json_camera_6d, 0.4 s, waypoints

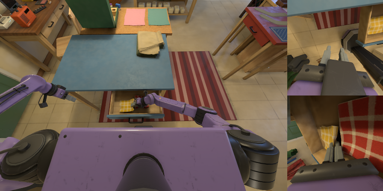R -92 83 824, -74 28 61, 67 29 68, 6. L -489 23 649, 17 40 90, 94 21 -27, 29. Base. Head 0 66. Camera 1485, 0 -41 -91
{"right": {"position": [-0.092, 0.083, 0.824], "rotation": [-0.018, -0.916, 0.400, 0.670, 0.286, 0.685], "gripper": 0.006}, "left": {"position": [-0.489, 0.023, 0.649], "rotation": [0.293, -0.895, 0.337, 0.940, 0.206, -0.271], "gripper": 0.029}, "base": [0.000, 0.000, 0.000], "head": [-0.001, 1.153]}

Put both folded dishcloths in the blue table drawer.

{"right": {"position": [-0.091, 0.082, 0.823], "rotation": [-0.018, -0.913, 0.408, 0.671, 0.292, 0.682], "gripper": 0.012}, "left": {"position": [-0.489, 0.023, 0.649], "rotation": [0.293, -0.895, 0.337, 0.940, 0.206, -0.272], "gripper": 0.029}, "base": [0.000, 0.000, 0.000], "head": [-0.001, 1.153]}
